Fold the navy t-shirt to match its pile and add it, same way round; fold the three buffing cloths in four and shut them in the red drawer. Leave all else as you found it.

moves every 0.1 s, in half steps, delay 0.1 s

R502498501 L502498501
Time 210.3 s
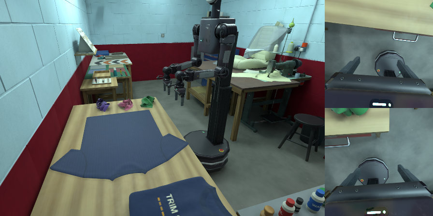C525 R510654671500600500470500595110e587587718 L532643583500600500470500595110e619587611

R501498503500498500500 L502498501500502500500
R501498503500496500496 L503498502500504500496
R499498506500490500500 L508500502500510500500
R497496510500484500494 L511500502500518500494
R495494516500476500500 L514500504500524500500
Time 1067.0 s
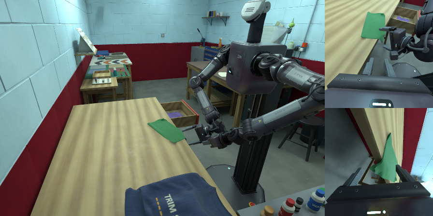C525 R535668499412544519457410509098e560596561 L559649458456562565583500556030e634550386

R460498511499498502496
R471498509
R481498506500500500487
R492494504
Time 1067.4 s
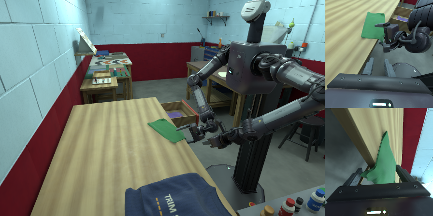C525 R527668501412543518458410509098e557594563 L559649458456562565583500556030e634550386

R504492501500500500476
R511490500
R513490500498500499487
R517492500
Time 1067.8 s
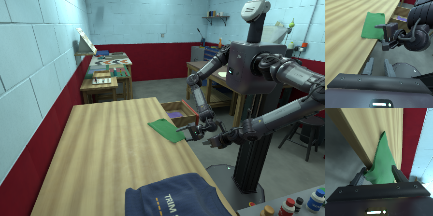C525 R526667501412544518457410508074e557593564 L559649458456562565583500556030e634550386

R520492499500500500487
R520492497
R518484496499500502486
R524482494 L504498501500500500500
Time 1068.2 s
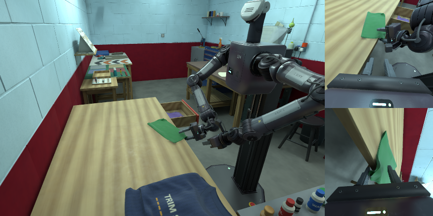C525 R529667501412544518456410508050e558594564 L558649458456562565583500556030e634550386

R522472493496502505485 L506496502
R517490500499500502500
R508494501
R504496499
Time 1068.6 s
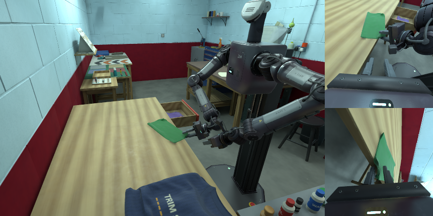C525 R534664499412543518457410509023e558595563 L559649458456562565583500556030e634549386

R506498500
hold
hold
hold
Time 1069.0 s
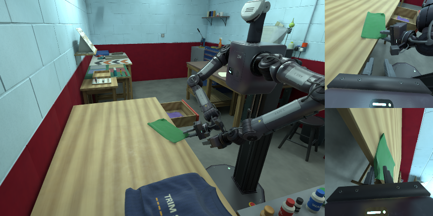C525 R534663499412544518457410509023e558595563 L558649458456562565583500556030e634550386

hold
R499500502500500500476
hold
hold
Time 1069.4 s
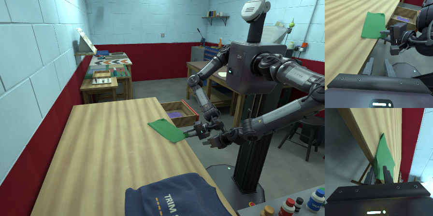C525 R534664499412544518457410509023e558595563 L559649458456562565583500556030e634550386

hold
hold
hold
hold
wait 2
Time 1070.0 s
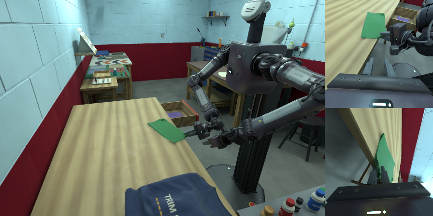C525 R534664499412544518457410509004e558595563 L559649458456562565583500556030e634550386

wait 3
R501496503
R501492503 L501500503
R502486501e503492499 Le489496500
R502482501e503482497 L504500501e485492499
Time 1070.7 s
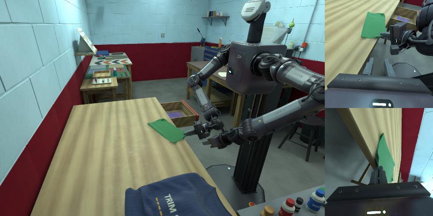C525 R534663499412544518457410509003e558595564 L559649458456562565583500556030e634550386

R504478501e501476496 Le481488500
R503472503e501472498 Le478490501
R501466503e501468498 Le476488502
R501464503e501464498 Le476488502
